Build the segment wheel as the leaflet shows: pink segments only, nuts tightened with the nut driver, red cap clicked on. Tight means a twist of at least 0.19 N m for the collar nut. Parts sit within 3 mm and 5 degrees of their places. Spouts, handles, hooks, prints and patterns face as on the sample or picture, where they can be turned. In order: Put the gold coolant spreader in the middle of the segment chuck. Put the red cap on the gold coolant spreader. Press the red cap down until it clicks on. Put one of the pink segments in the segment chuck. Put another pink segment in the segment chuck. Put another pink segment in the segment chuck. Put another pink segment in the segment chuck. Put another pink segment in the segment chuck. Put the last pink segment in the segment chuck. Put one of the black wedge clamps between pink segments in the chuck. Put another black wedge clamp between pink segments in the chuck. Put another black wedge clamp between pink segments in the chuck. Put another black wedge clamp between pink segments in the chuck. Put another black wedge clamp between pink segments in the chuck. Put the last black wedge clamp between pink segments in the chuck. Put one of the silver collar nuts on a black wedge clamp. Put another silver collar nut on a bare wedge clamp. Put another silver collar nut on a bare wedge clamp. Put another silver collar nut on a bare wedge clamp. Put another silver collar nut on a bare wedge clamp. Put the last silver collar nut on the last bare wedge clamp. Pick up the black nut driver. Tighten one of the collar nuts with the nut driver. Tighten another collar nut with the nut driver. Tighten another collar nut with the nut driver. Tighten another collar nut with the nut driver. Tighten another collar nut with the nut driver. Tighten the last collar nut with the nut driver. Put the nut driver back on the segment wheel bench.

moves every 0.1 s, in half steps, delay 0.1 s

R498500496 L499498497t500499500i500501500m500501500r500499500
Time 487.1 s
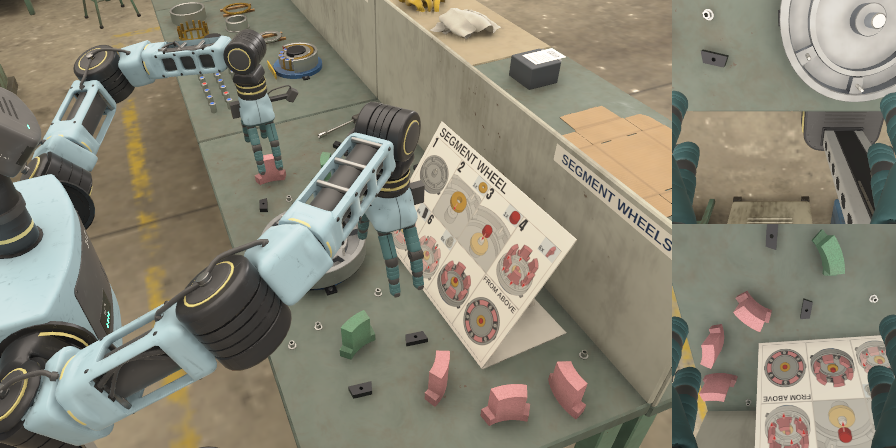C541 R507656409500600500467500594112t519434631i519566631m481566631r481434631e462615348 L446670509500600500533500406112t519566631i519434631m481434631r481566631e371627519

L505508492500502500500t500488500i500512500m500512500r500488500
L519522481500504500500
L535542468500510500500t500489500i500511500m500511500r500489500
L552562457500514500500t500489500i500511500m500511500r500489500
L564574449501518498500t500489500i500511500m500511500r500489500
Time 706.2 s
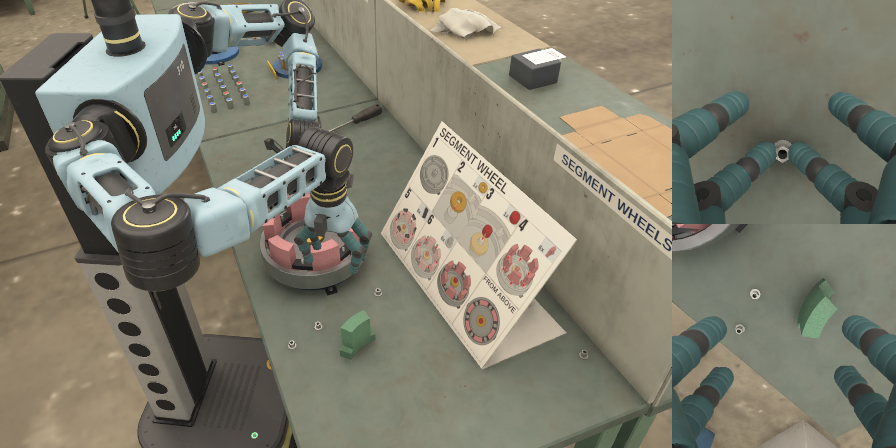C541 R484681436500600500593500464069t519458631i519543631m481542631r481457631e434616379 L448724544466590526561500579047t519534631i519471631m481488631r481510631e459637596

L562404455500474500500
L586398434500464500500
L598396413500458500500e544466456
L596398396498454502500e552466440
L583404385498454502500
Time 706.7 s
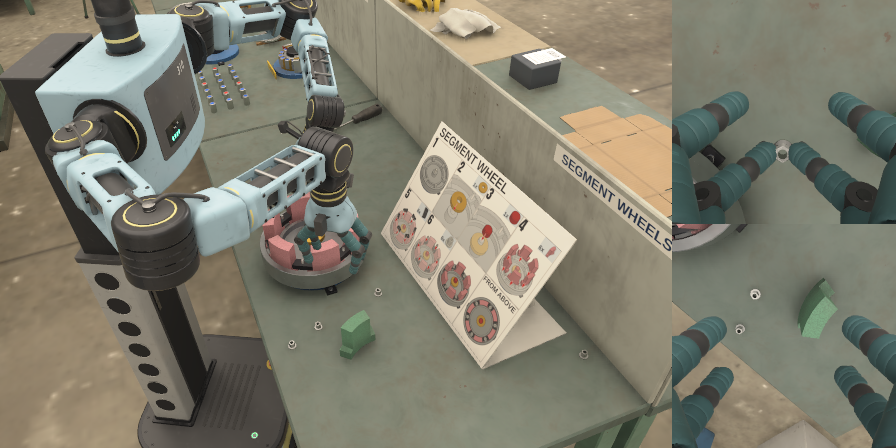C541 R484681436500600500593500464069t519458631i519543631m481542631r481457631e434616379 L462706534462591519544499590047t519534631i519471631m481488631r481510631e462631594

L553422384498458500500
L522444390500464500500
L500482414500474500500
L487512443498482500500
L489524471498488500500
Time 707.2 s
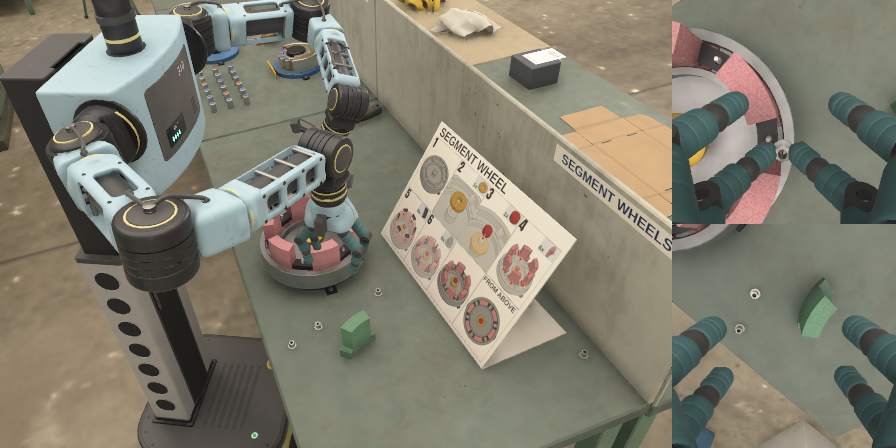C541 R484681436500600500593500464069t519458631i519543631m481542631r481457631e434616379 L470695513458590510521499598047t519534631i519471631m481488631r481510631e471627580

hold
hold
L496502500
hold
hold
L498500500
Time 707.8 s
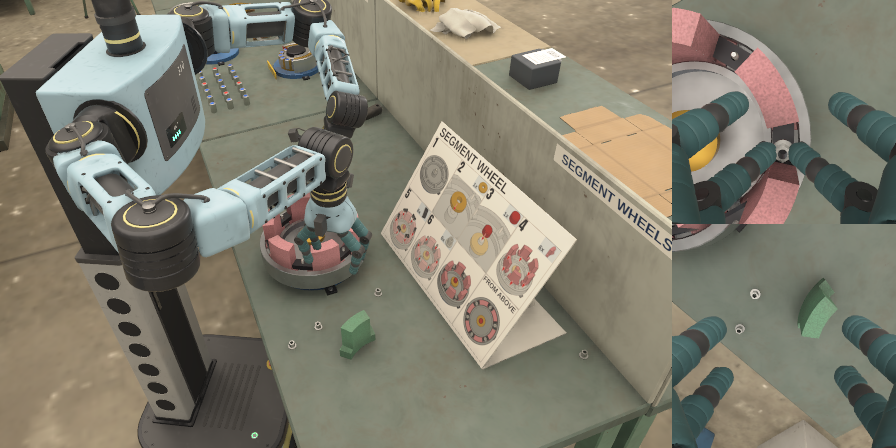C541 R484681436500600500593500464069t519458631i519543631m481542631r481457631e434616379 L469697511458590507517500599047t519534631i519471631m481488631r481510631e472629578

L498504502
L500508502
L500512502
L500514502
L500514502
L500514502
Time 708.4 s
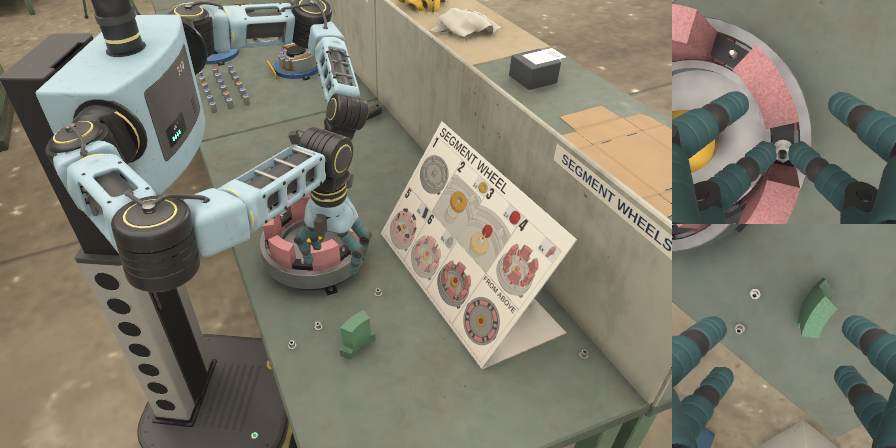C541 R484681436500600500593500464069t519458631i519543631m481542631r481457631e434616379 L469699511458590507517500598047t519534631i519471631m481488631r481510631e472630578

L500514502
L500514502
L498514500
L498514500
L498514500
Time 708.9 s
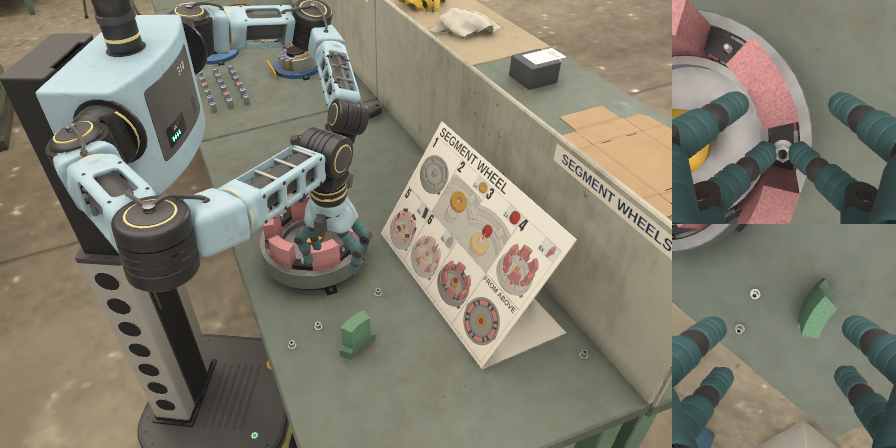C541 R484681436500600500593500464069t519458631i519543631m481542631r481457631e434616379 L469702511458590507517500598047t519534631i519471631m481488631r481510631e472631578

L498514502e503500494
L498514502
L498514502
L498514500
L498514500
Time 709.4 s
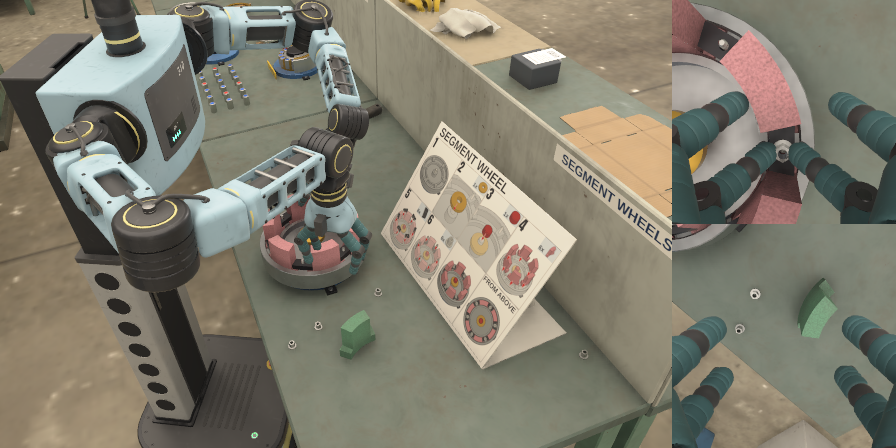C541 R484681436500600500593500464069t519458631i519543631m481542631r481457631e434616379 L469705511458590507517500598047t519534631i519471631m481488631r481510631e472632577

hold
hold
L498500500
hold
hold
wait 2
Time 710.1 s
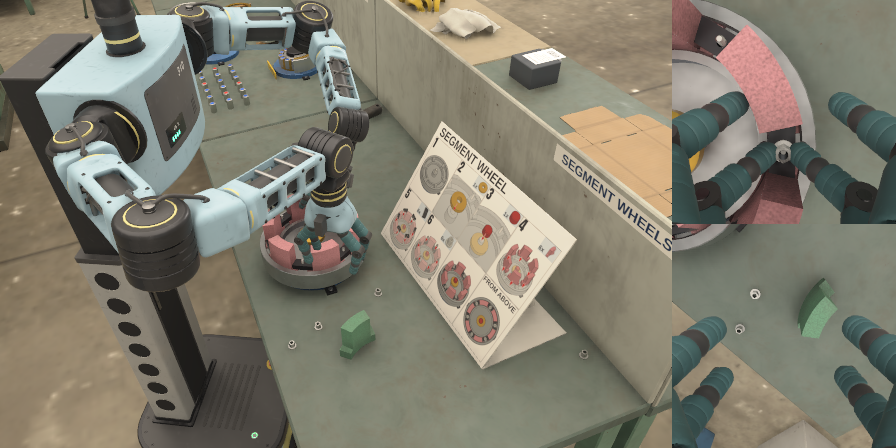C541 R484681436500600500593500464069t519458631i519543631m481542631r481457631e434616379 L469706511458590507517500599047t519534631i519471631m481489631r481511631e472632577

hold
R510488479500504500500 Li500495500m500505498
R524476454500510500500 Li500498500m500502499r500498499
R543460422500520500500 Li500501500m500499500r500501500
R558450397500530500500 L498498500t500503500i500499500m500497500r500503500
R563448385500534500500 L498496502t500505500i500497500m500495500r500504500
R563452383500534500500 L498490502t500509500i500492500m500482500r500519500
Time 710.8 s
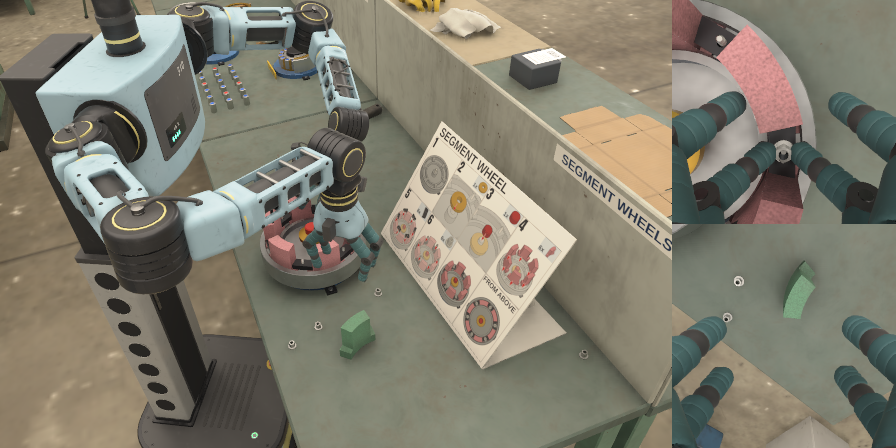C541 R490676427499600500590501456069t519458631i519543631m481542631r481457631e431615377 L469706511458590507517500598049t519535631i519469631m481487631r481512631e472632577

R556464397498528498500 L498468502t500504500i500495500m500478500r500524500
R546480414498522498500 L494444495500502500500t500499500r500520500
R529492444 L484418474500504500500t500495500
R515498469498508500500 L468406449500506500500
L453406417500508500500t500497500r500501500
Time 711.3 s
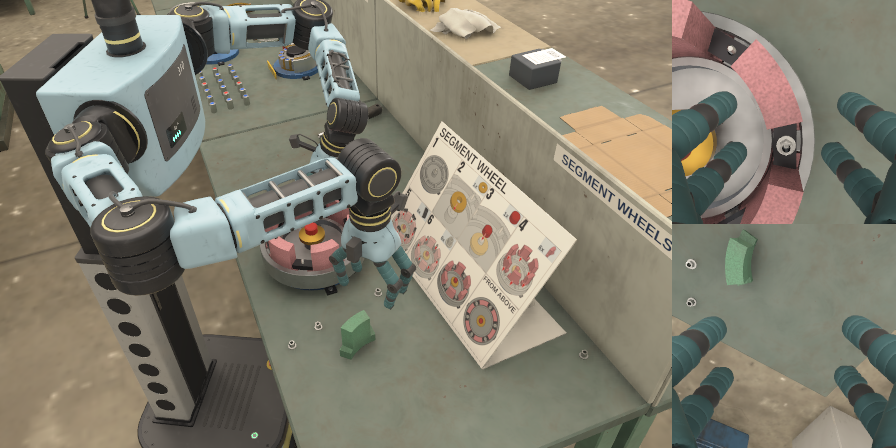C541 R501670407500600501580501440069t519458631i519543631m481542631r481457631e430614376 L469699510458591507518500598059t519539631i519464631m481466631r481535632e473630577

L441418396502510500500e530474410
L438438392502512500500e528480392
L439458396500510500500e522482396
L447482415
L460498434498504500500
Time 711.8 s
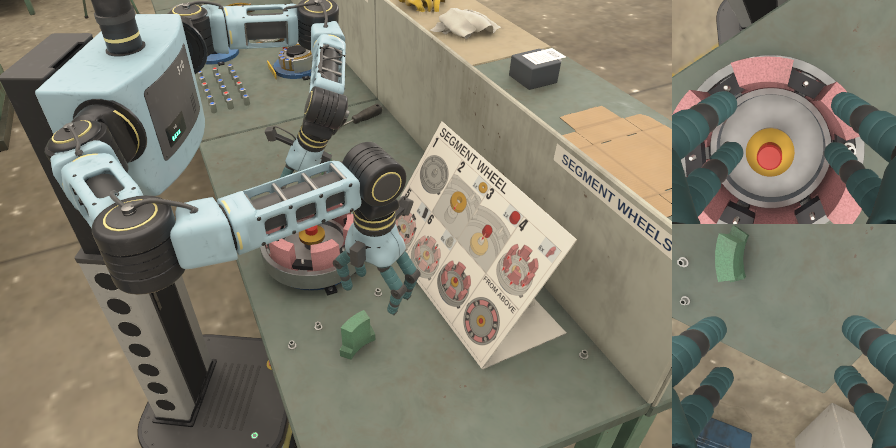C541 R501670406499600500579501439069t519458631i519543631m481542631r481457631e430614377 L459684491459591511525499597056t519536631i519464631m481464631r481536631e478625561

L474504459
hold
hold
hold
hold
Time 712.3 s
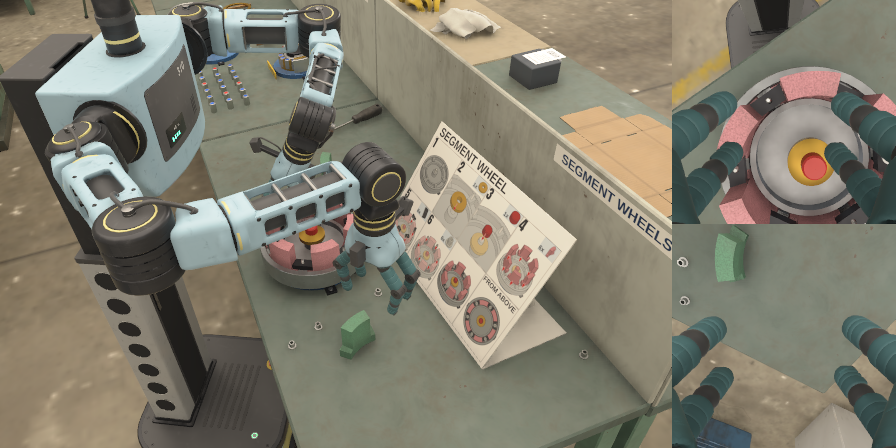C541 R501670406499600500579501439069t519458631i519543631m481542631r481457631e430614377 L454684483460591511526500596056t519536631i519464631m481464631r481536631e478625552

hold
hold
R498498504 L500500504
R497496506 L499500506
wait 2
L498500504
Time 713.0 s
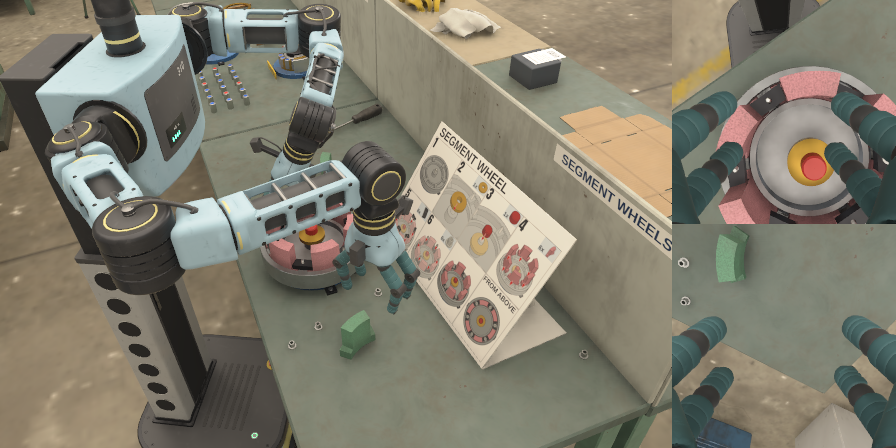C541 R501670406499600500579501439069t519458631i519543631m481542631r481457631e431614377 L454685483459591511526500597056t519536631i519464631m481464631r481536631e478625553

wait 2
B502499502
B509494507
B520488514
B530482521
B539478527
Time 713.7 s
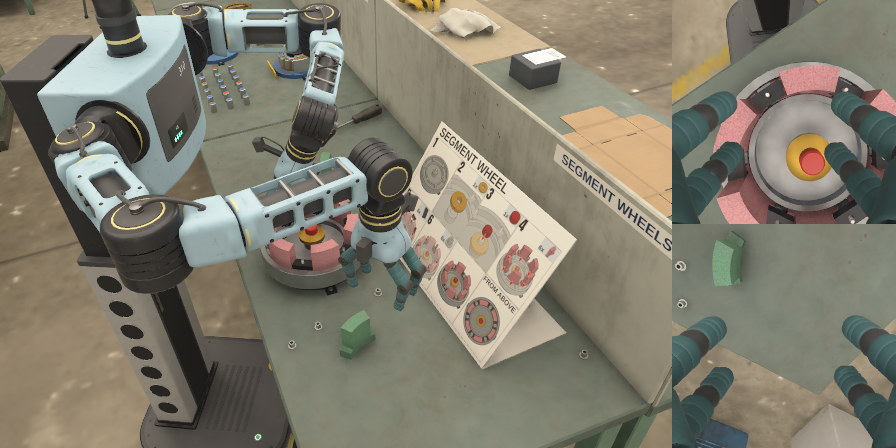C541 R505669406500600500581500441069t519458631i519543631m481542631r481457631e437614375 L457684482460591510524500597056t519536631i519464631m481464631r481536631e481625552

B545474531
B549472534
B550471535
B550471535
B547473533
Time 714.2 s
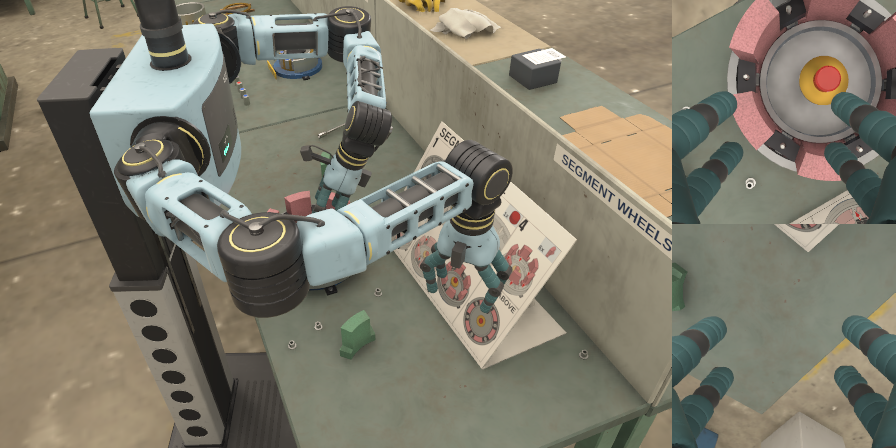C541 R539670404499600500587501451069t519458631i519543631m481542631r481457631e472614365 L481685473458591506513500599056t519536631i519464631m481464631r481536631e496625546

B542476530
B534480525
B525485518
B515491511
L490498503500500500500
